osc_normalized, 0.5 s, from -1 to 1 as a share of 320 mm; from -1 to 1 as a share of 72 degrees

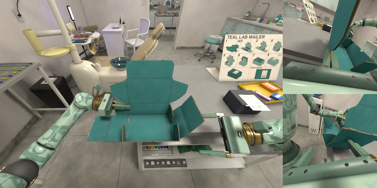R 363 -212 929, 15 94 -30, 88 1 47, 108. L 507 64 912, -1 -99 -12, -99 -1 12, 3. Base. Head 0 43. Camera 185 0 1293, 73 0 -68, 0 -100 0

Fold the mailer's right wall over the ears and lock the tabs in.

[0.022, 0.230, 0.040, 0.073, -0.085, 0.044, -0.88, -0.002, 0.000, 0.002, 0.005, -0.012, -0.002, 1.00, 0.000, 0.000, 0.000, 0.000, 0.000]
